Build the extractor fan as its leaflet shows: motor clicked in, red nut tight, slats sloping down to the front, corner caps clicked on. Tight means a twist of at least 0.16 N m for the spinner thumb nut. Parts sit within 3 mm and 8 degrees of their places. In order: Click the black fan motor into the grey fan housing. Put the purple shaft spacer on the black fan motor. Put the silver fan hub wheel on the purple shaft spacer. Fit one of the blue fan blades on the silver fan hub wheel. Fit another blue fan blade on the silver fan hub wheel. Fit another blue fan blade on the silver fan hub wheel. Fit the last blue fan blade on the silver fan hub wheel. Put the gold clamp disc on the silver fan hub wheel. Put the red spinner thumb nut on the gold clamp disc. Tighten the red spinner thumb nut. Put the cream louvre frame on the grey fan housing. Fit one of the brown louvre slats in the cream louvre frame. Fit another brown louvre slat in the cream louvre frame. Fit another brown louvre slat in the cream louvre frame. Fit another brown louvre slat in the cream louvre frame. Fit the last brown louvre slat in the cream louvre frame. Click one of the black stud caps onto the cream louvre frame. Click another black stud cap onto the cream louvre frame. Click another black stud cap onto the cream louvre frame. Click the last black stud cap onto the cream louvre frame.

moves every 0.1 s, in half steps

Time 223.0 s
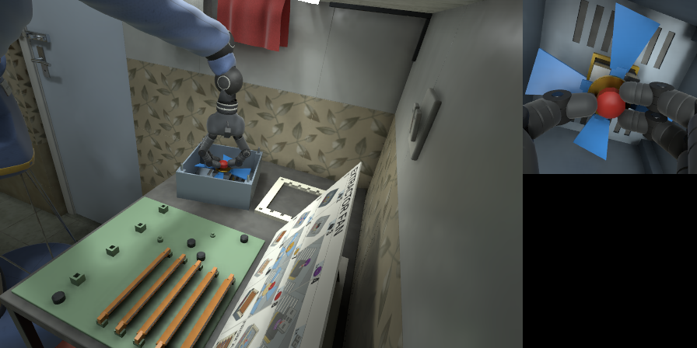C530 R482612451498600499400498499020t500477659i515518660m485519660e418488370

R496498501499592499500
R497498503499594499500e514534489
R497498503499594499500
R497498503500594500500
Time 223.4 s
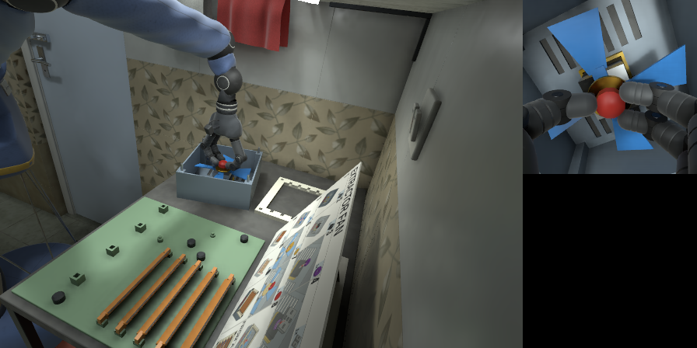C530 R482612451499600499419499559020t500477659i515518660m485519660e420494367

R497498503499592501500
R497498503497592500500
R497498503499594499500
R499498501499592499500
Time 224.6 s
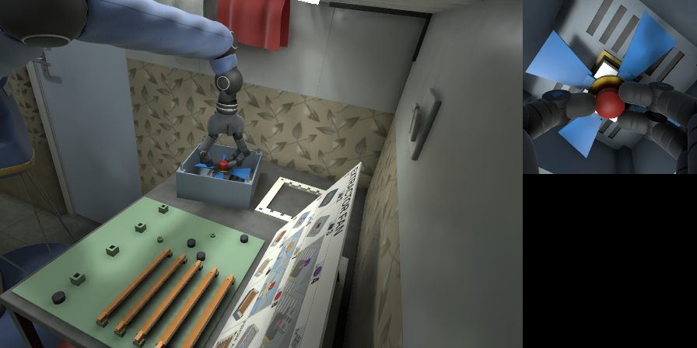C530 R482613451498600499593502538020t500476659i515518659m485519660e423503364

R497496500499532499500
R497496500
hold
hold
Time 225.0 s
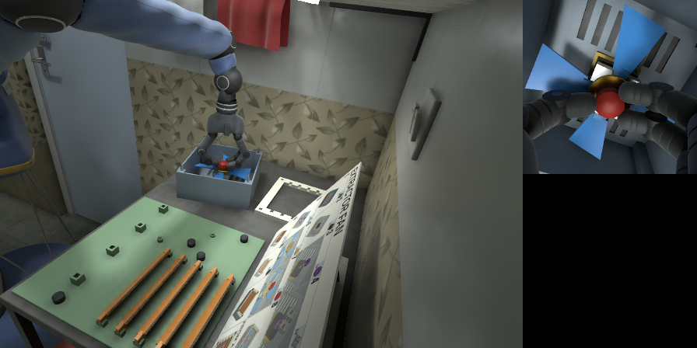C530 R482613451499600499598501518020t500476659i515518660m485519660e422500365

R499498501500498500500t500505498i500497499m500496498e500492506
R499498501500496500500t500499500i500499500m500499500e497484508
R497498500500492500500t500498500i500502500m500502500e497482511
R497498500500484500500t500497500i500503500m500503500e497482511
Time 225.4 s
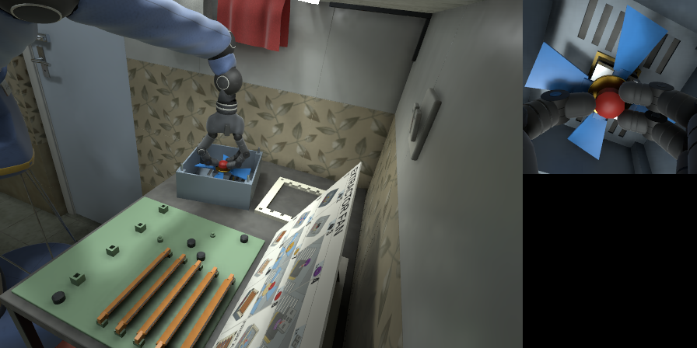C530 R482613451499600499598501521022t500474659i515518660m485519660e421496366

R497498500500466500500t500497500i500504500m500505500
R497496500501446501500t500496500i500507500m500506500
R497494500501426501500t500498499
R497496500501412499500t500500499
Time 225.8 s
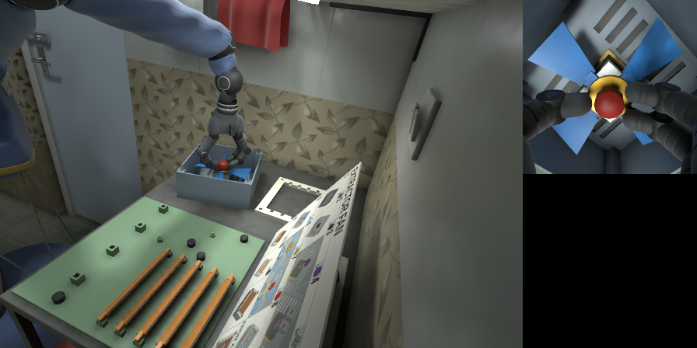C530 R482613451498600499582502558032t500471659i515524660m485525660e420492368

R497496503501406499500
R497496500500406500500t500502500
R497496500500408500500t500501500
R497498500501408501500
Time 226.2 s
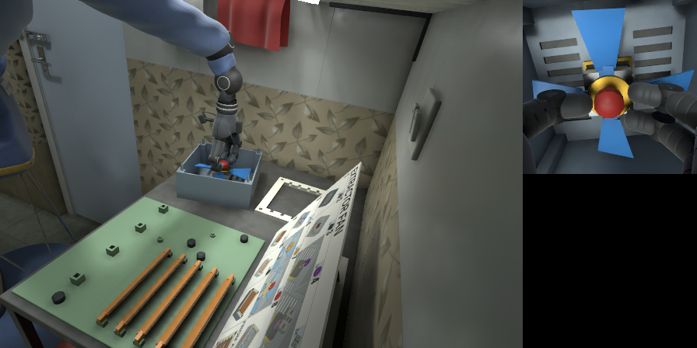C530 R482613451499600499524502597031t500472659i515526660m485526660e418487371

R497496500501408501500
R497496500501414499500e492476518
R497496500501418499500e497488511
R497496500500412500500
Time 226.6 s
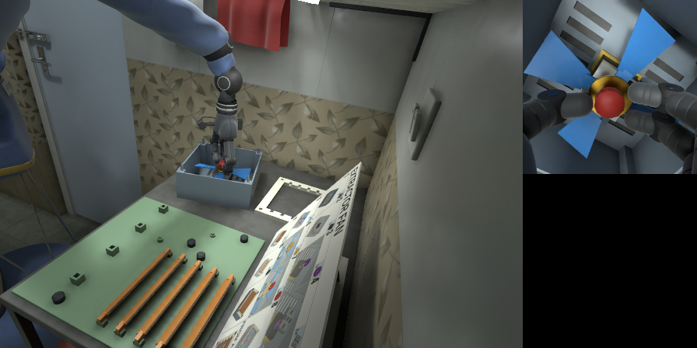C530 R482613451499600499457500590031t500472658i515526660m485526660e416482374

R497496500501406501500e501488513
R497496503501404501500
R497496500501402499500
R497496500501402499500
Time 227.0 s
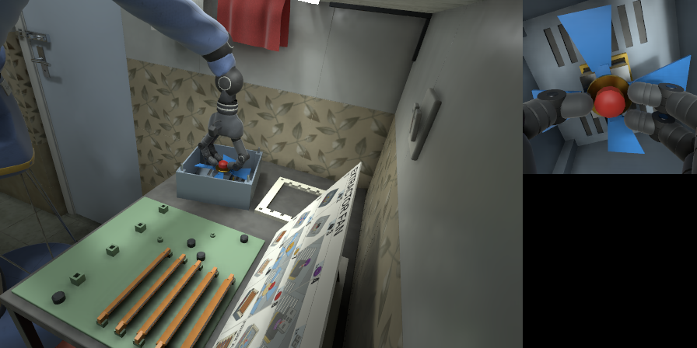C530 R482613451498600499407499538031t500472658i515526660m485526660e415477378

R497496500503402500500
R497498500501402501500
R497496500500404500500
R496496501501404499500
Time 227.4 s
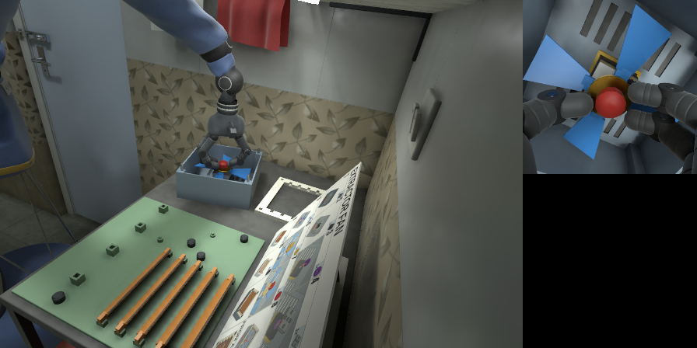C530 R482613451498600499404498472031t500472658i515526660m485526660e412470384

R496496501503402500500
R499496499503402500500
R499496501501404499500e492474538
R497496500501404499500
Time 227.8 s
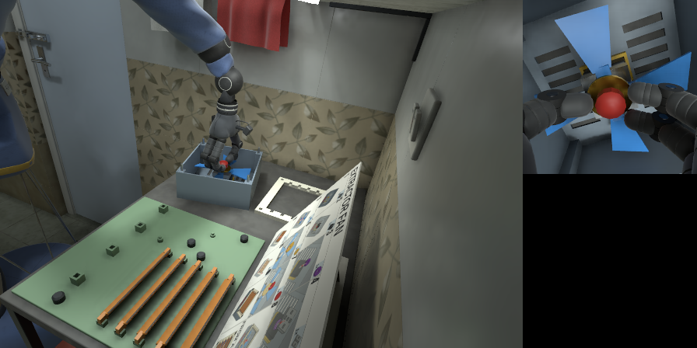C530 R482613451498600499457498410031t500472658i515526660m485526660e409463392

R497496500501402501500
R497496500501402501500
R497496500501404499500
R497496500501406499500
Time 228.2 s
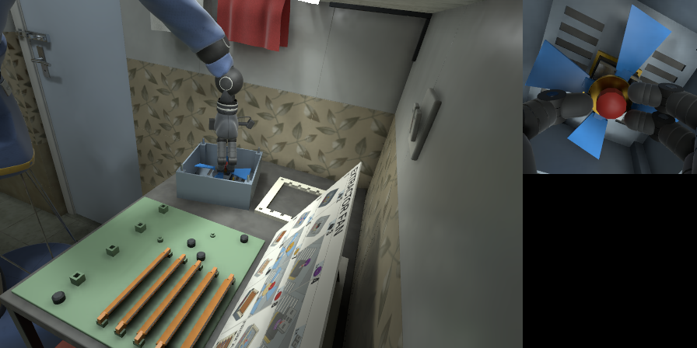C530 R482613451498600499531499405031t500472658i515526660m485526660e407457400

R497496500501420501500e509510495
R497496500501442501500t500505500i500495500m500495500e520536454
R497498497501476499500e520538451
R499496499500504500500m500495500e515526469
